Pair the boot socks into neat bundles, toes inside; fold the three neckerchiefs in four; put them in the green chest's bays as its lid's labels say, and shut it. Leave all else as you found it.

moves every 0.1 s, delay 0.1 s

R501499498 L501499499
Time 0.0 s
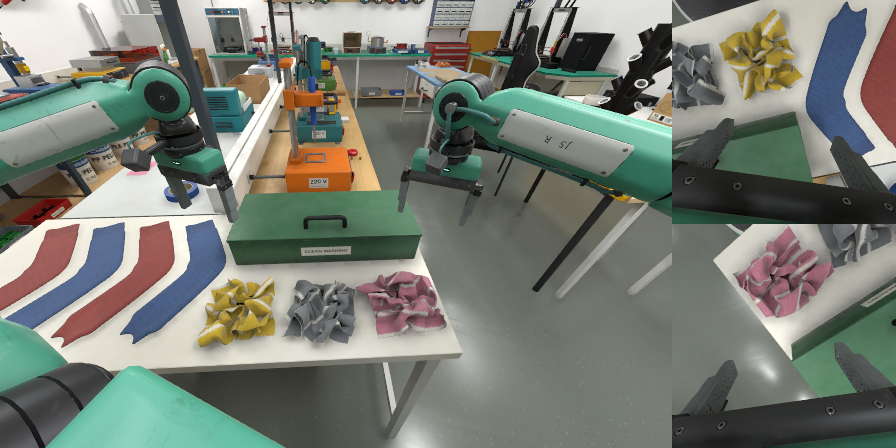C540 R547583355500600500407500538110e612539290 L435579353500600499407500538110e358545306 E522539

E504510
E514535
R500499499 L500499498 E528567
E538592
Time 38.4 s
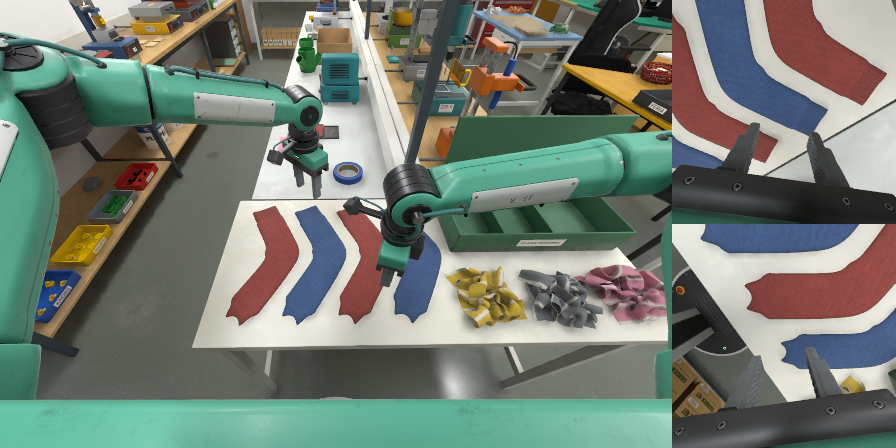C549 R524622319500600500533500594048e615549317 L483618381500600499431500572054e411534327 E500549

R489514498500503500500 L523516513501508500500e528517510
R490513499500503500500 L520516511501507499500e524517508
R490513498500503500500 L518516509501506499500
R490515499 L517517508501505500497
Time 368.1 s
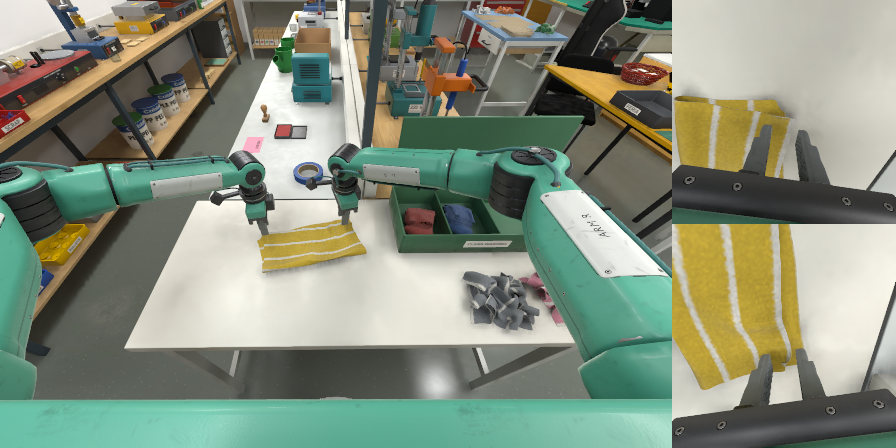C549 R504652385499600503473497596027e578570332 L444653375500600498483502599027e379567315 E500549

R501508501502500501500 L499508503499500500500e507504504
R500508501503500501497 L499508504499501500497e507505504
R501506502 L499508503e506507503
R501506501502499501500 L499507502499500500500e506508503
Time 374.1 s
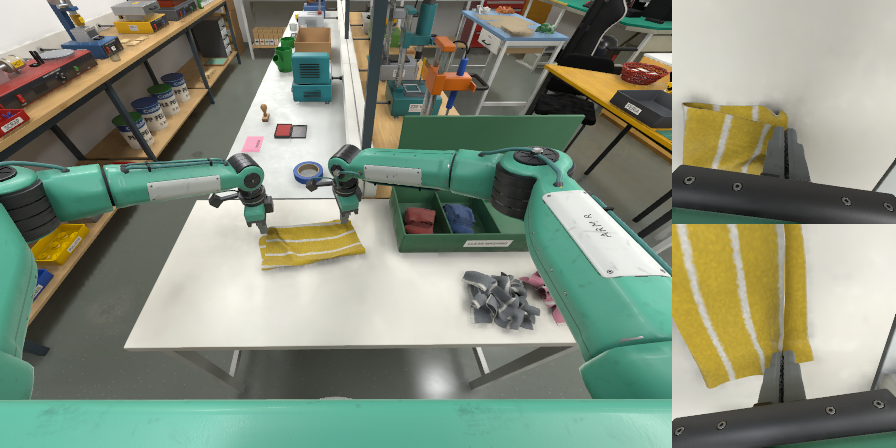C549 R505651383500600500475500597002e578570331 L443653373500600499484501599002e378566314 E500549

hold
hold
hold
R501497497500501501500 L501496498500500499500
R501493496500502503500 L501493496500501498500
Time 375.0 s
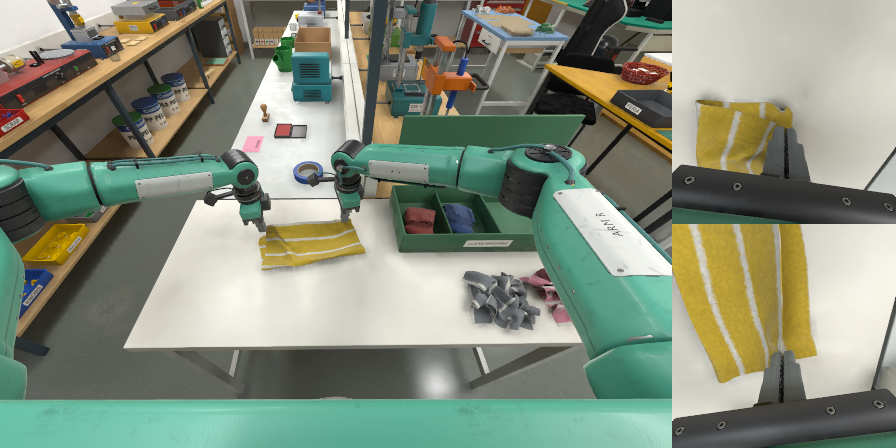C549 R505646381496600500479500598002e584567330 L444647371505600500485501599002e374563311 E500549

R502474486500503503500 L500472488501502497500
R502471486500502504500 L500470487500501497500
R502471485500502504500 L500470487500501497500
R502471485500502503500 L500470487500501497500
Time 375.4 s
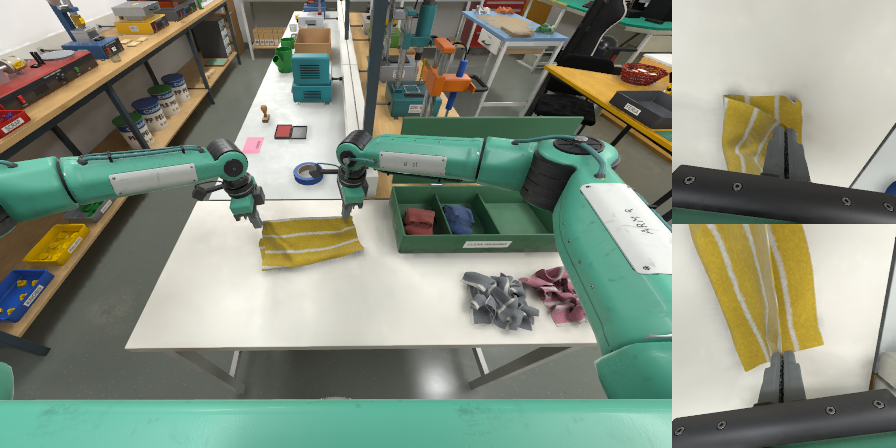C549 R505637376491600500482499598002e589563329 L443637367509600500487501599002e369560308 E500549

R501473485500502503500 L501472488500501497500
R500474485499502503500e506496499 L500473489500501497500e493489493
R501474486499503502500e507489497 L499474489500502498500e498492497
R501476487500503501500 L499475490e496490495
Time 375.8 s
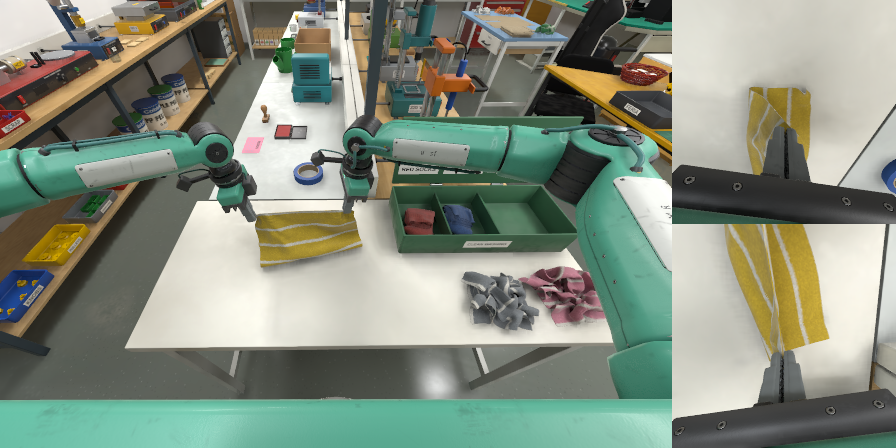C549 R506624369486599500486498599002e596557327 L443623362514599500489501599002e364555302 E500549

R500474487500503501500 L499474490500502500500
R500473486499502501500 L499474490500502500500
R501473486499502501500 L498474491501502499500
R500473486499503500500 L499472491501502499500
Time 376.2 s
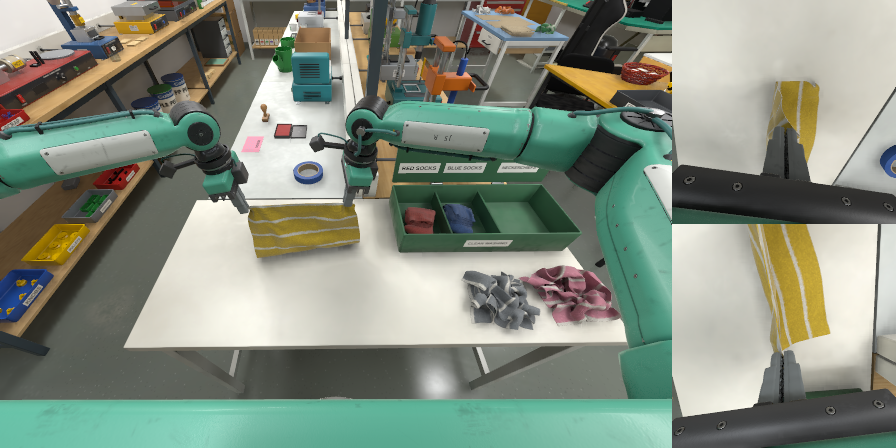C549 R505612364485599500490498599002e599550326 L442612358514599500492501600002e361550299 E500549

R500473485499503500500 L499473491500502500500
R500473485500502501500 L498473490500503500500
R500475485500502501500 L498475490
R500476484499503500500 L499476490500502499500e496490494
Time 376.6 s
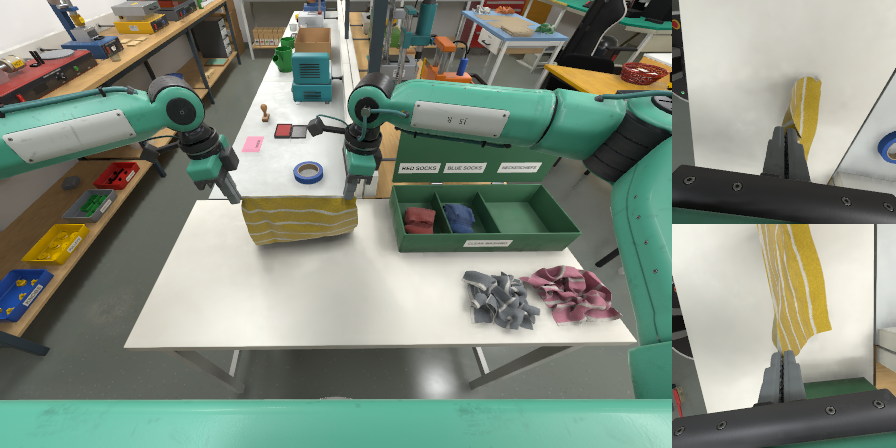C549 R505601358484599500494499600002e601544324 L441600354515599500495501600002e359546296 E500549

R500478484499503500500 L499477490500502499500
R500480484499502501500 L499479489500502500500
R500482483500502501500 L499482488501502500500
R501484483500503501500 L499485487500502499500
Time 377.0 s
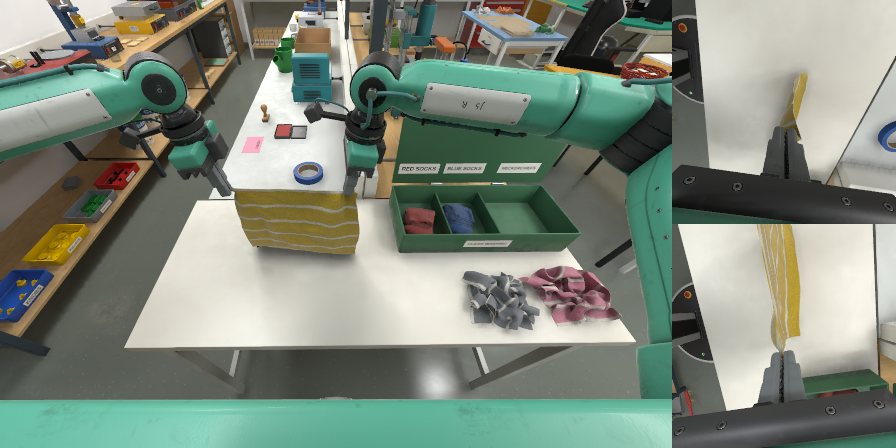C549 R505592352483599500498500600002e603540323 L441592350516599500498500600002e357543294 E500549

R501486481 L499486485
R500488480 L499488483
R500489477 L499489479
R500489475 L499489476
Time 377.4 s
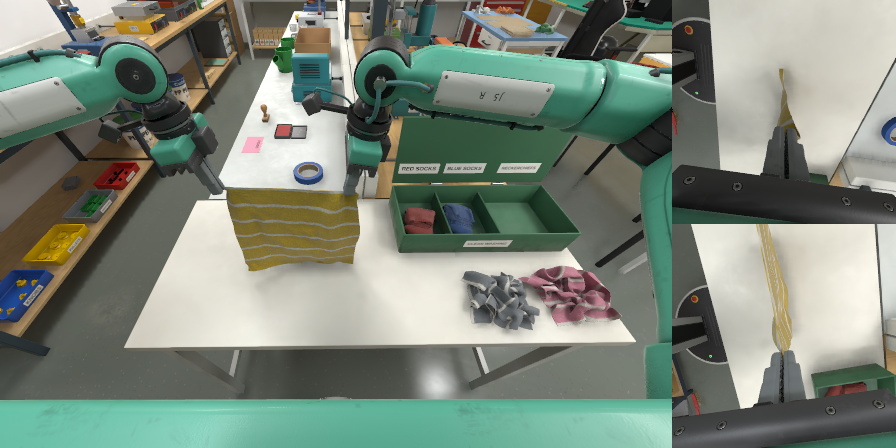C549 R504586344483598500500499600002e604537322 L440586344518598500499500600002e355542290 E500549

R501489474e502489496 L500489474
R501489473 L500489473
R500490472 L499490472500500501500e494496489
R500491473 L499492473e494495488
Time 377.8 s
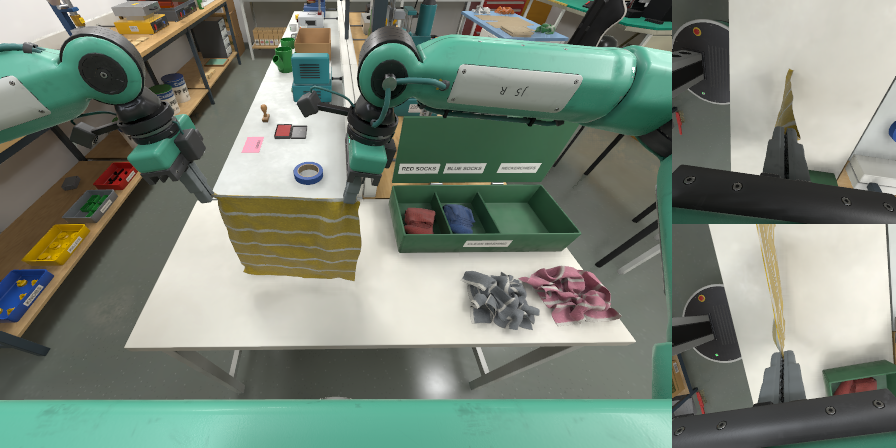C549 R504582334482598501500499600002e606533320 L440582335518598500499500600002e352542286 E500549

R501492476 L500492475
R501493478 L500493476
R501494480 L500494479
R501495483 L500495482
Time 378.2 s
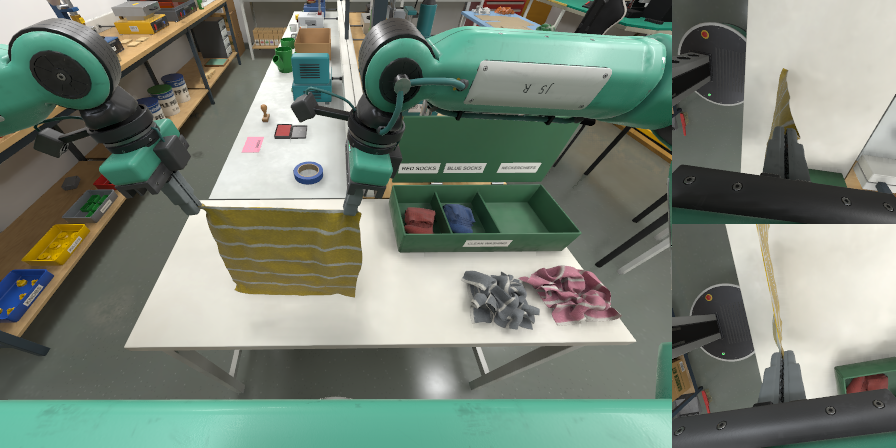C549 R504579324482598500500500600002e606530319 L439579324517599500499500600002e349540280 E500549

R501496488 L500496487
R501498492 L500497491
R501499496
hold
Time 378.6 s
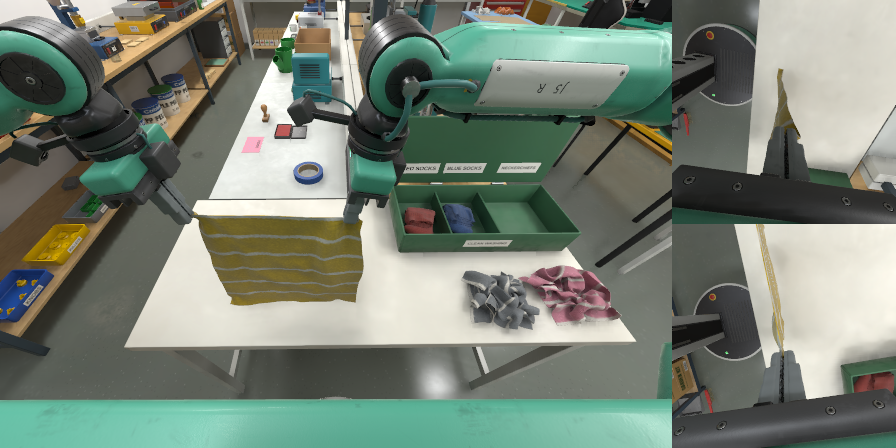C549 R504577319482598500500500600002e606529319 L439577319517599500499500600002e348540278 E500549

hold
hold
hold
hold
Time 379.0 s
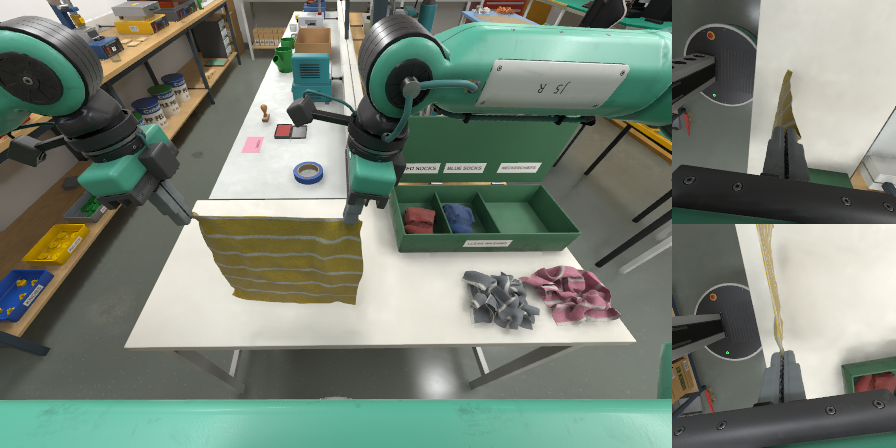C549 R504577319482598500500500600002e606529319 L439577318517599500499500600002e348540278 E500549

hold
hold
hold
hold
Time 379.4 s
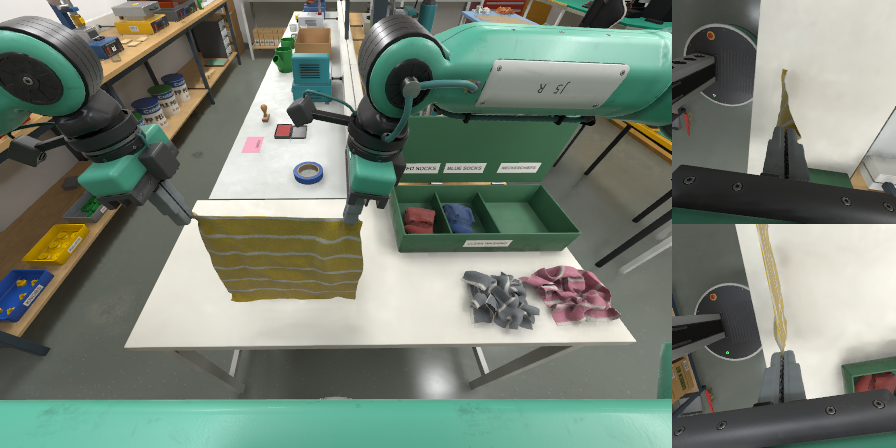C549 R504577319482598500500500600002e606529319 L439577318517599500499500600002e348540278 E500549

hold
hold
hold
hold
